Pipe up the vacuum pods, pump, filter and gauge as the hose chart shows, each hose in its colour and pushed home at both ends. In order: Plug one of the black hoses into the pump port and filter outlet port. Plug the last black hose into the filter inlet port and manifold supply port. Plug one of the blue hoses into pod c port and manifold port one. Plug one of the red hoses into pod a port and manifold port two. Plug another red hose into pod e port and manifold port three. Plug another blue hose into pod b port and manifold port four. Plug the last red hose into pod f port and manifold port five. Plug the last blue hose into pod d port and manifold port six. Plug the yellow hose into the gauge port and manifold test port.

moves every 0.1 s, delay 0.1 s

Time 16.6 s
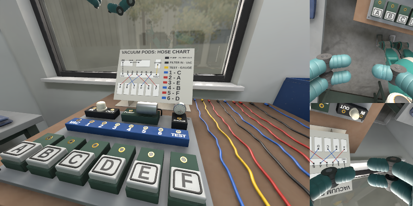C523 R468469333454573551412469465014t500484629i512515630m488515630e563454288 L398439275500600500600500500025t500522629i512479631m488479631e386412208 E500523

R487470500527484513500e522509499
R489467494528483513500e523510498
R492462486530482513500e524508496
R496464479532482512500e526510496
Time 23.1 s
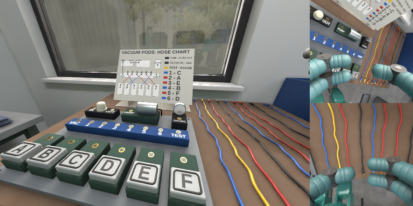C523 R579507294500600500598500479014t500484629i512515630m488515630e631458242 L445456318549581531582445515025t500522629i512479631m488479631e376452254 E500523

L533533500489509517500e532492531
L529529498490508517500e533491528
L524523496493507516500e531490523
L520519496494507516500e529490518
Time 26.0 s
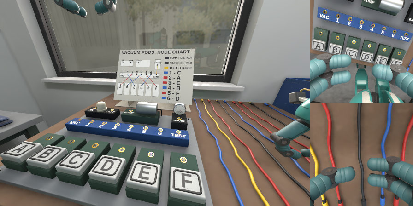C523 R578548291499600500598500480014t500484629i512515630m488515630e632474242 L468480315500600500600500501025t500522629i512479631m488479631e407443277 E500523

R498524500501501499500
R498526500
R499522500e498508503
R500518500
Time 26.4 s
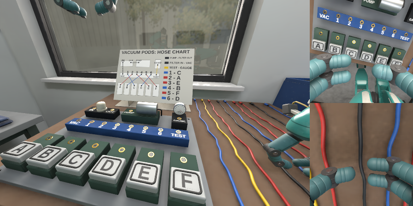C523 R578557290500600500598500479014t500484629i512515630m488515630e632479243 L468480315500600500600500501025t500522629i512479631m488479631e407443277 E500523

R500513500
R500510499
R500507500
hold
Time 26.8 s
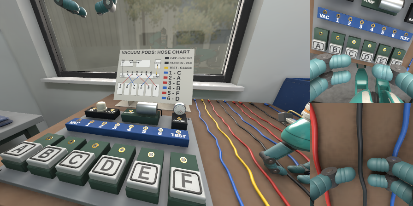C523 R578562291500600501598500479014t500484629i512515630m488515630e631481244 L468480315500600500600500501025t500522629i512479631m488479631e407443277 E500523

Rt500504501i500496501m500496501
hold
Rm500496501
Rt500503501i500496501m500496501
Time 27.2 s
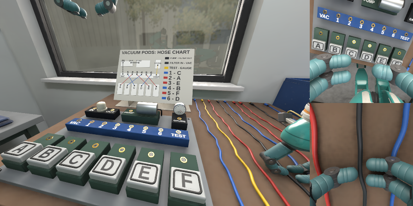C523 R578562291501600501598499479008t500488628i512514630m488512630e631481244 L468480315500600500600500501025t500522629i512479631m488479631e407443277 E500523

Ri500496501m500496501
Rt500502501i500496501m500496501
Rt500503501i500496501m500496501
Ri500496501m500496501
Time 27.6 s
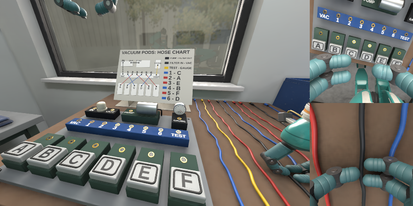C523 R578562291501600501598499479003t500490629i512511630m488509630e631481244 L468480315500600500600500501025t500522629i512479631m488479631e407443277 E500523

Rt500503500i500495500m500495500
Rt500499500m500495500
Ri500495500m500497500
Rt500501499i500499499m500499499
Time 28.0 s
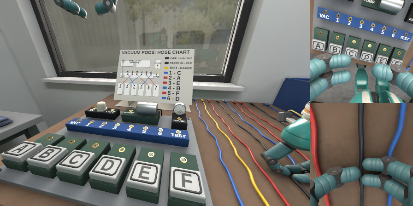C523 R578562291501600501598499479001t500490629i512509631m488507631e631481244 L468480315500600500600500501025t500522629i512479631m488479631e407443277 E500523

Rt500504498i500498498m500497498
Rt500507497i500496498m500496498
Ri500495498m500495498
hold
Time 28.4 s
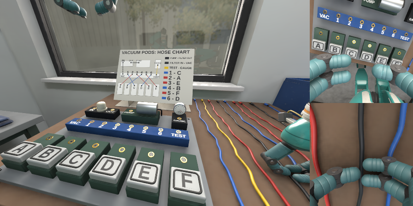C523 R578562291501600501598499479001t500491628i512510630m488507630e631481244 L468480315500600500600500501025t500522629i512479631m488479631e407443277 E500523

hold
R499502499 L502500501500501500500
R499489500 L511498503504505497500e500495498
R500472501501500500500t500505497 L520496504508510493500e499491496
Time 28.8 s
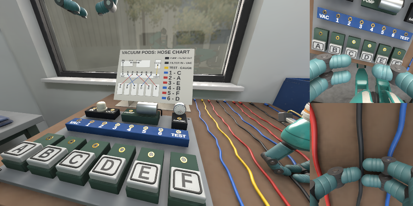C523 R578562290501600500598499479000t500491629i512509630m488507631e631481244 L469480316501600501600499499025t500522629i512479631m488479631e407443277 E500523

R500461503503501501500i500495498m500494497 L523495504509512491500e498495497
R499460505503502503500 L523496504509513491500
R498460509504502504500 L523497505509513491500
R498456513506502506500 L524496506510513491500
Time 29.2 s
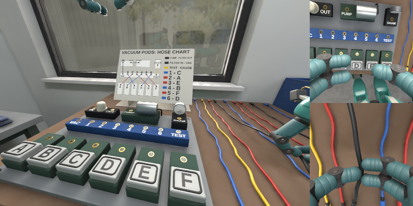C523 R577545292498600505597503477000t500491629i512508630m488507631e633473242 L479478318514598513597488480025t500522629i512479631m488479631e407441277 E500523

R498454514507503507500t500506497 L523497506509512491500
R497453516508504508500 L523497505509512491500
R497455518509503507500 L523497505509513491500
R498460519511501506500 L523497506509513491500
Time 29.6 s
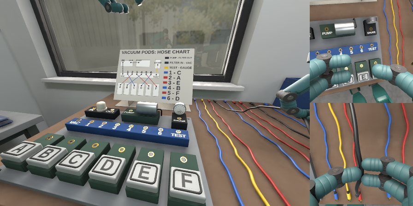C523 R576525299489598517595515474000t500492629i512509630m488507631e634464237 L490476320530593522590480460025t500522629i512479631m488479631e407444278 E500523

R498465520512498504500i500495497 L523497506510512491500
R499471520512496501500 L523497506510512491500
R500476521513494499500 L523497506509512491500
R501481522515492497500 L523497506509512491500
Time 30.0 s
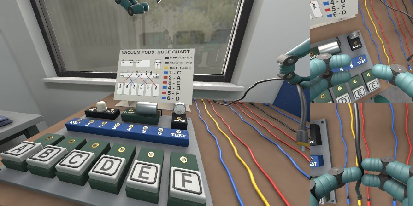C523 R575510308484593533595523481000t500492629i512509631m488507631e635459234 L500474323547584527577476441025t500522629i512479631m488479631e407448279 E500523

R501483523516492496500 L524497506509513491500
R501483522515491496500 L525497506509513490500
R501483522515491496500 L528499505509512490500
R502484522516491496500 L530501504508510490500
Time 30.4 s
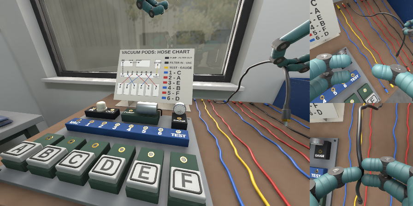C523 R576502318484584551598520499000t500492629i512509631m488507631e635458233 L511472325563573527561475424025t500522629i512479631m488479631e409454282 E500523

R502485522516491496500 L535504503507510489500
R502484523516491496500e500496497 L540507502506509488500
R501484523515491495500 L545509500505508488500
R501483522515491495500 L548510499504508487500
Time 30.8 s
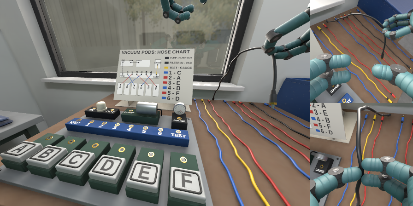C523 R576495328481572567598511516000t500492629i512509631m488507631e635457232 L528474326577559523545475414025t500522629i512479631m488479631e415462285 E500523

R501485522515491496500 L548514499504507487500
R502486521515492497500 L546515500504506488500
R501491513510495498500 L541521499503505490500
R500496504 L534528500502504492500
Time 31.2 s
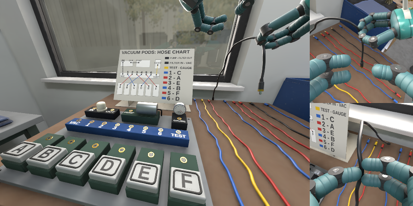C523 R577488337476558578596501529000t500492629i512509631m488507631e635458232 L548479325589543517531473409025t500522629i512479631m488479631e428474288 E500523

L525535500502503494500
R500500500 L519542501501502496500
Rm500494497 L514548501
L510546501
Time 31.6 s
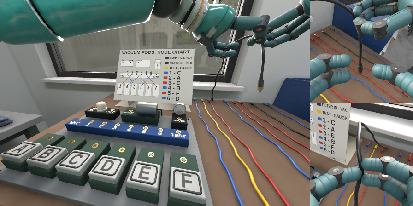C523 R577488338476557579595500530000t500492629i512509631m488507631e635458232 L559495325592536514525472407025t500522629i512479631m488479631e437487287 E500523

L505530501
hold
hold
hold
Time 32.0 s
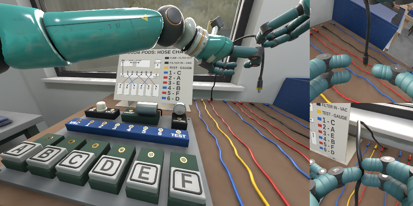C523 R577488338476557579595500530000t500492629i512509631m488507631e635458232 L561505325592536514525472407025t500522629i512479631m488479631e440494285 E500523

hold
L500500500
hold
hold
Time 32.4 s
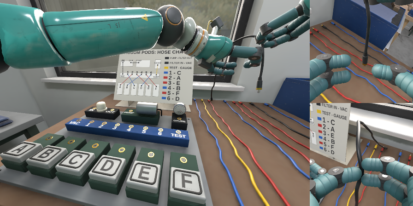C523 R577488338476557578596500530000t500492629i512509631m488507631e635458232 L561505325592536514525472407025t500522629i512479631m488479631e440494285 E500523

L502501500
L511506499500502499500
L522512498499503498500
L526514497498503497500
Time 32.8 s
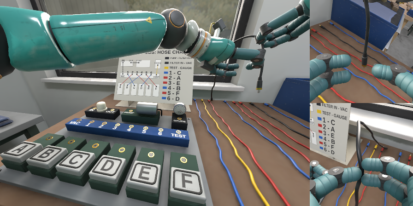C523 R577488338476557578596500530000t500492629i512509631m488507631e635458232 L564507325593535512523472407025t500522629i512479631m488479631e442495285 E500523

L524513498498503498500
L520510499499502499500
L518508500499501499500
L515506501
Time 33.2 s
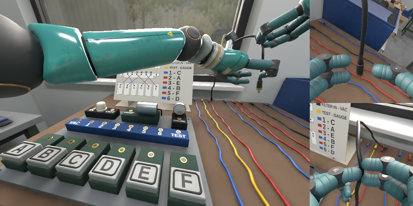C523 R577488338476557578596500530000t500492629i512509631m488507631e635458232 L574512324594533508518469407025t500522629i512479631m488479631e453499283 E500523

L513505501
L508503501
hold
hold
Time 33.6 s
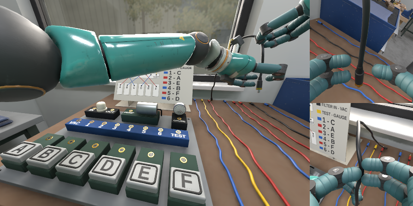C523 R577488338476557578596500530000t500492629i512509631m488507631e635458232 L579513324594533507518468407025t500522629i512479631m488479631e459499281 E500523

hold
hold
hold
L499499500
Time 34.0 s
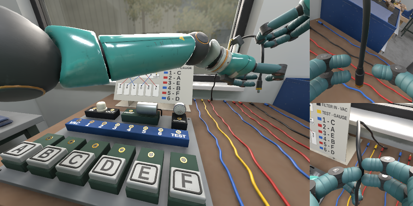C523 R577488338476557578595500530000t500492629i512509631m488507631e635458232 L579513324594533508518469407025t500522629i512479631m488479631e459499281 E500523

Lt500495500i500504500m500504500
L499499501t500494500i500505500m500505500
Li500505500m500505500
Lt500497500i500505500m500505500
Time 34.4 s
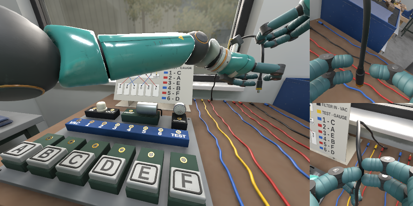C523 R577488338476557578596500530000t500492629i512509631m488507631e635458232 L578513325594533508518469407018t500517629i512483631m488483631e459499281 E500523

Lt500498500i500505500m500505500
Lt500498500i500505500m500505500
Lt500497500i500505500m500505500
Lt500496500i500505500m500505500
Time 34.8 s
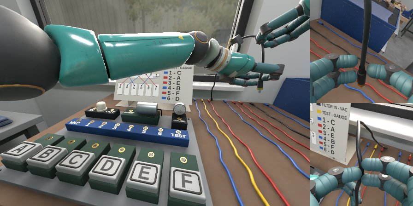C523 R577488338476557578596500530000t500492629i512509631m488507631e635458232 L578513325594533508518469407009t500515629i512488631m488488631e459499281 E500523

Lt500496500i500505500m500505500
Lt500501500i500505500m500500499
Li500506499m500500499
Li500506499
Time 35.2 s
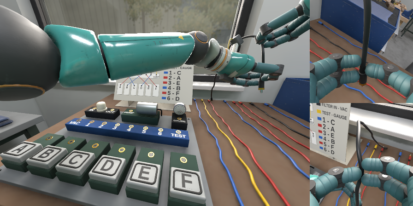C523 R577488338476557578596500530000t500492629i512509631m488507631e635458232 L578513325594533508518469407005t500514630i512493632m488490631e459499281 E500523

Li500506499
Lt500497498i500502498m500501499
Lt500494497i500503497m500503498
hold
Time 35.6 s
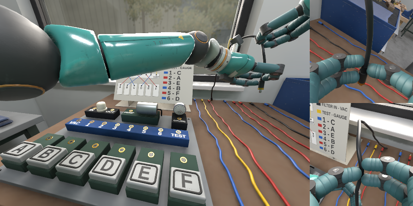C523 R577488338476557578595500530000t500492629i512509631m488507631e635458232 L578513325594533508518469407005t500515630i512495631m488491630e459499281 E500523

Li500503498m500503499
hold
hold
Rt500504497i500496498m500496497 Lt500493497i500506497m500505498
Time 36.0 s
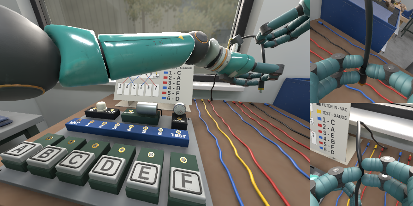C523 R577488338476557578596500530000t500492629i512509631m488507631e635458232 L578513325594533508518469407004t500514630i512495631m488491630e459499281 E500523

Rt500497499i500503499m500503498 Lt500489494i500508495m500507496
Rt500489501i500509500m500511500 Lt500488493i500510494m500508495
Rt500487501i500512500m500513500 Lm500509495
Rm500511501
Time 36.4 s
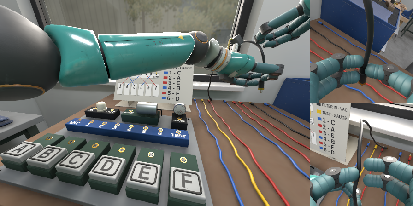C523 R577488338476557579595500530010t500486629i512513630m488512630e635458232 L578513325594533507518469407003t500513630i512495631m488491630e459499281 E500523

Rt500495500
hold
hold
hold
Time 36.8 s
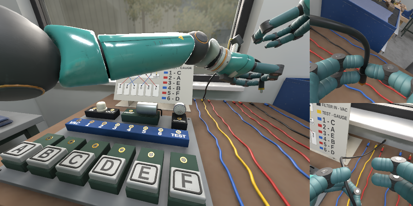C523 R577488338476557579595500530025t500478629i512521631m488520631e635458232 L578513325594533508518469407003t500513630i512495631m488491630e459499281 E500523

hold
hold
hold
R504498494500500499500
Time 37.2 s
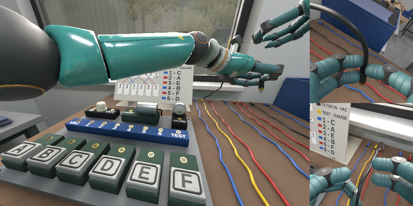C523 R577488338476557579595500530025t500478629i512521631m488520631e635458232 L578513325594533507518469407003t500513630i512495631m488491630e459499281 E500523

R511494484501500497500
R518496480502500495500
R522505484502500493500
R525516491503499491500 L496491499500500502500
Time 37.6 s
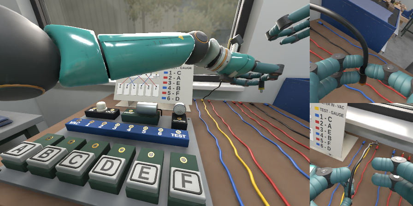C523 R582487331479557580595494529025t500478629i512521631m488520631e636453225 L578513325594533507518469407003t500513630i512495631m488491630e459499281 E500523

R527526497504498490500 L490475498501501505500
R529531496504498492500 L485463497501501507500
R529533490503497495500 L483459496500501508500
R529531483502495500500 L484459495500501508500
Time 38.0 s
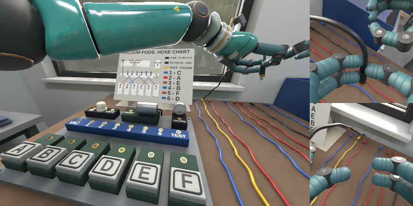C523 R594498329484555582593481531025t500478629i512521631m488521631e636449217 L573502323591540507520471406003t500513630i512495631m488491630e454491285 E500523

R528529476501494505500 L485459494501501509500
R527528470501493508500 L486461493501500510500
R526527467500492510500 L486462492500499511500
R526526465500492511500 L487462492500498511500
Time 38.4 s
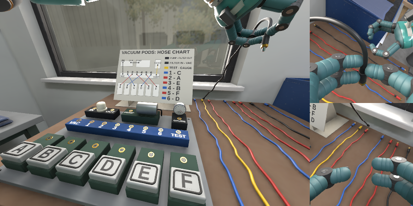C523 R606511318472552581591487540025t500478629i512521631m488521631e635442209 L567485321585552508524475406003t500513630i512495631m488491630e450474288 E500523

R526528464500491511500 L488461491501497512500
R520521473500493509500 L490463490501497513500
R509510486 L491465490501497512500
R501502497500499501500 L492468491501497510500
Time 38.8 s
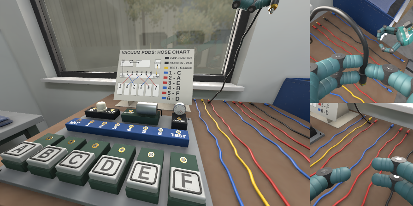C523 R615520305456547577587500550025t500478629i512521631m488521631e634441207 L561470317574567512532481407003t500513629i512495631m488491630e450456288 E500523

L493471493501497509500
L495475496501498506500
L498479497500499504500
L499482498
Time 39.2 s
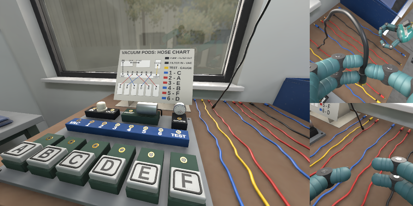C523 R615520305456547576586500550025t500478629i512521631m488521631e634441207 L558458315565574516538486408003t500513629i512495632m488491630e454443284 E500523

L500484499
L500485500
L500485500
L500488500
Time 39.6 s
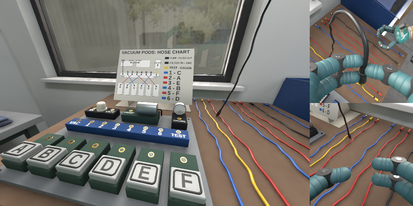C523 R615520305456547576586500550025t500478629i512521631m488521631e634441207 L558451315564575515538486409003t500513629i512495632m488491630e456439282 E500523

hold
hold
hold
hold
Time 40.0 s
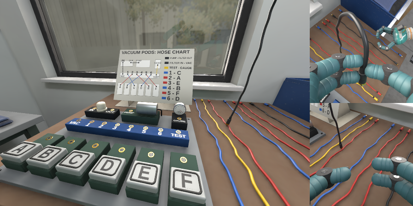C523 R615520305456547576587500550025t500478629i512521631m488521631e634441207 L558449315564575515538486409003t500513629i512495632m488491630e457437281 E500523

hold
hold
hold
hold
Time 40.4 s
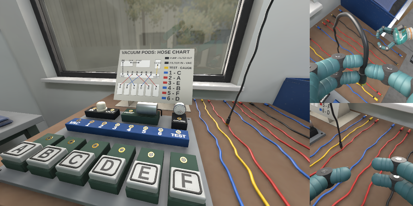C523 R615520305456547576587500550025t500478629i512521631m488521631e634441207 L558449315564575516538486409003t500513629i512495632m488491630e457437281 E500523

hold
R483513505502502503500 Lt500492496i500508495m500507497
R466525510504505506500
R458531512504506507500
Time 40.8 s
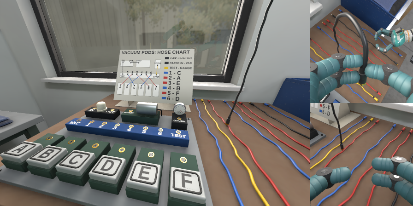C523 R610524306456544578588501548025t500478629i512521631m488521631e635443208 L558449315564575516538486409003t500513629i512494632m488491631e457437281 E500523

R458530512504506506500
R459530512504506505500
R461529513504506505500e503542526
R465527516504505505500e500541528 Le499498500
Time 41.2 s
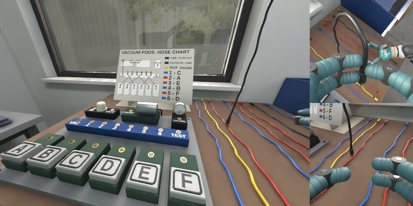C523 R593536312460535585591507540025t500478629i512521631m488521631e639459217 L558449315564575516538486409003t500512629i512494632m488491631e457437281 E500523

R470523519504504504500
R474517525503503502500
R478518523501502501500 Lt500491495i500509494m500508496
R487509516501501501500
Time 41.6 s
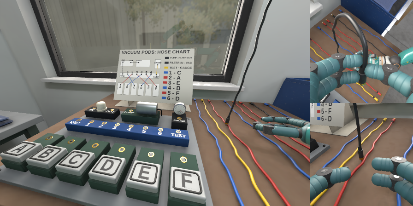C523 R580546321463529588593510536025t500478629i512521631m488521631e638475228 L558449315564575516538486409003t500512629i512494632m488491631e457436281 E500523

hold
R501500501
hold
R500500500
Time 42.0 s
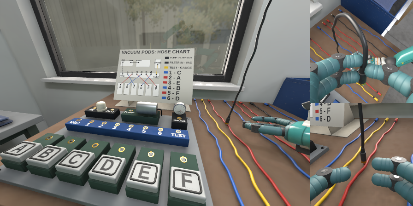C523 R578547324464528589593510535025t500478629i512521631m488521631e636480232 L558449315564575516538486409003t500512629i512494632m488491631e457436281 E500523

R499500503500499500500
R497502514500493499500
R495504524500487498500
R495505526500487498500
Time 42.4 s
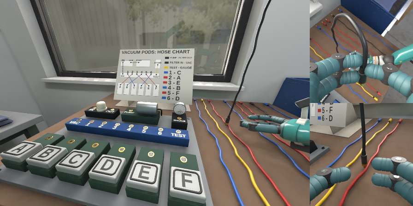C523 R577548328457528586590509542025t500478629i512521631m488521631e636481233 L558449315564575516538486409003t500512629i512494632m488491631e457436281 E500523

R495506524499489498500
R494505521499492499500
R493504517500495499500
R492505514
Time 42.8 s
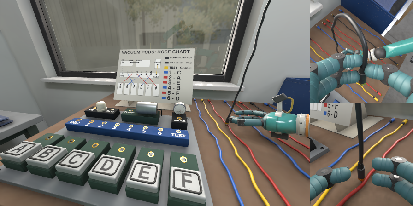C523 R574550338446530578583508555025t500478629i512521631m488521631e632485240 L558449315564575516538486409003t500512629i512494632m488491631e457436281 E500523

R493504511
R496502506
hold
hold
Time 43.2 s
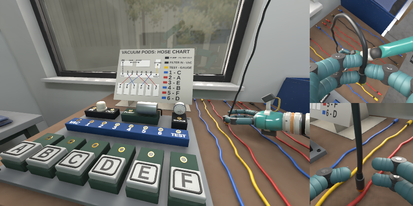C523 R572551342445530578583507556025t500478629i512521631m488521631e630487244 L558449315564575516538486409003t500512629i512494633m488491631e457436281 E500523

hold
Rt500502500i500499500m500499500
Rt500506500i500495500m500495500
hold
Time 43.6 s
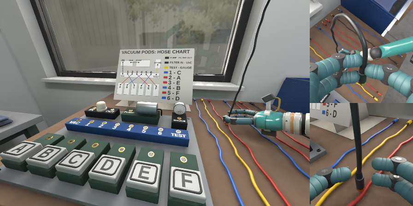C523 R572551342445530578583507556024t500479629i512520630m488520631e630487244 L558449315564575516538486409003t500512629i512494633m488491631e457436281 E500523

Ri500495500m500495500
Rt500503500i500495500m500495500
Ri500495500m500495500
Rt500503500i500495500m500495500
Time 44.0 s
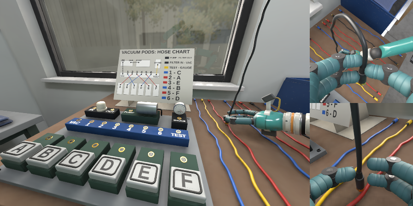C523 R572551342445530578583507556012t500485629i512514631m488514631e630487244 L558449315564575516538486409003t500512629i512494633m488491631e457436281 E500523

Rt500503500i500495500m500495500
Rt500504500i500495500m500495500
Rt500499500i500495500m500500499
Ri500495500
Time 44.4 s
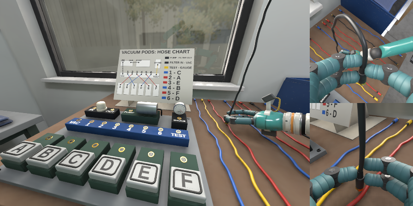C523 R572551342445530578583507556006t500487630i512509631m488510632e630487244 L558449315564575516538486409003t500512629i512494633m488491631e457436281 E500523

Ri500494499
Ri500494499
Ri500494499
Rt500503499i500499499m500499500
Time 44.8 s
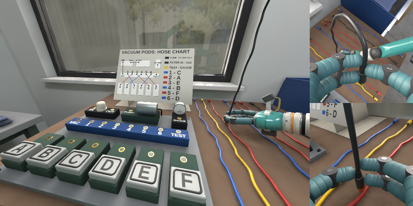C523 R572551342445530578583507556006t500484630i512505631m488511630e630487244 L558449315564575516538486409003t500512629i512494633m488491631e457436281 E500523

Rt500506498i500498498m500497499
Rt500506497
Ri500497498
hold
